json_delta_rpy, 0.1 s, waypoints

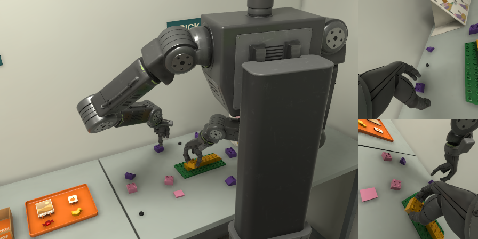R 269 121 78, 0 1 -100, 80 60 0, 26, tips 12 19 104, 20 57 105, 6 58 105, -8 34 49, -18 34 44. L 442 199 92, 0 -1 -100, -87 48 0, 54, tips 12 -6 105, 20 -72 106, 5 -73 105, -8 -34 56, -18 -33 50. Base. Camera -761 405 817, 86 -20 -46, -24 -97 -3

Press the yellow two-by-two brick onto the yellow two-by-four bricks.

{"right": {"position": {"x": 36.2, "y": -3.5, "z": -3.6}, "rotation": {"roll": -0.1, "pitch": 0.0, "yaw": -12.0}, "grip": 0.15, "thumb": {"thumb_x": 4.0, "thumb_y": 30.0, "thumb_z": -11.8}, "index": {"index_x": -2.1, "index_y": -16.9, "index_z": -5.9}, "middle": {"middle_x": -0.8, "middle_y": -15.0, "middle_z": -6.0}, "ring": {"ring_x": 0.0, "ring_y": 1.0, "ring_z": -1.7}, "little": {"little_x": 0.0, "little_y": 1.0, "little_z": -1.8}}, "left": {"position": {"x": 0.7, "y": 0.8, "z": 0.4}, "thumb": {"thumb_x": -0.1, "thumb_y": -0.3, "thumb_z": 0.0}, "index": {"index_x": 0.0, "index_y": -0.2, "index_z": 0.0}, "middle": {"middle_x": 0.5, "middle_y": -0.3, "middle_z": 0.0}, "ring": {"ring_x": 0.0, "ring_y": 0.0, "ring_z": 0.1}, "little": {"little_x": 0.3, "little_y": 0.8, "little_z": -0.8}}, "base": {"forward": 0.3, "left": 0.0, "turn_left": 0.0}}
